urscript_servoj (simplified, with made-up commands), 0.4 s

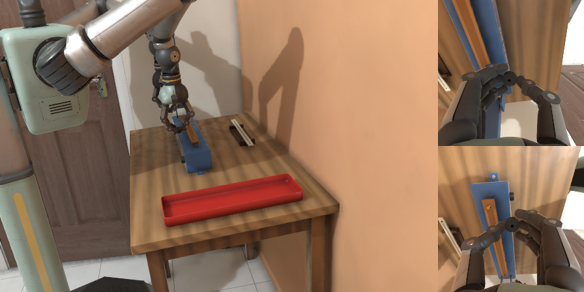R joints 123 26 -119 130 -61 14 29, 394 -106 143, 1 0 -100, -95 32 -1, 21, tips 0 -18 144, 23 16 145, 0 20 147, -23 14 145. L joints 115 32 -114 117 -71 14 139, 466 138 142, 0 -1 -100, -83 55 -1, 21, tips 0 18 144, 23 -14 146, 0 -21 147, -23 -12 145. Torso joints 697. Base. Camera -81 -1224 554, 45 81 -38, 85 -52 -9
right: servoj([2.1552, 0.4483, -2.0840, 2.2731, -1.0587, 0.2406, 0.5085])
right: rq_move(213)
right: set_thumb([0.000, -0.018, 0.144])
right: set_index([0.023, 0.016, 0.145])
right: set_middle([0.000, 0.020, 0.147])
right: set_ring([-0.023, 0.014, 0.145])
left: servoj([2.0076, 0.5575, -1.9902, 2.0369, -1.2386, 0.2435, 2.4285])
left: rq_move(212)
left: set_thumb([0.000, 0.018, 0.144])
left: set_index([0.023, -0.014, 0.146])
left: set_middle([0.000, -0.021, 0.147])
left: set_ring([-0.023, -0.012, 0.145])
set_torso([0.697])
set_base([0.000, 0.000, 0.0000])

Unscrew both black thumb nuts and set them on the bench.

right: servoj([2.0787, 0.2284, -1.9780, 2.3110, -1.0381, 0.1761, 0.7847])
right: rq_move(243)
right: set_thumb([0.000, -0.012, 0.142])
right: set_index([0.023, 0.015, 0.145])
right: set_middle([0.000, 0.011, 0.144])
left: servoj([2.0466, 0.6249, -2.0486, 2.2364, -1.1895, 0.1810, 1.8016])
left: rq_move(242)
left: set_thumb([0.000, 0.012, 0.142])
left: set_middle([0.000, -0.013, 0.145])
set_base([0.000, 0.000, -0.0001])
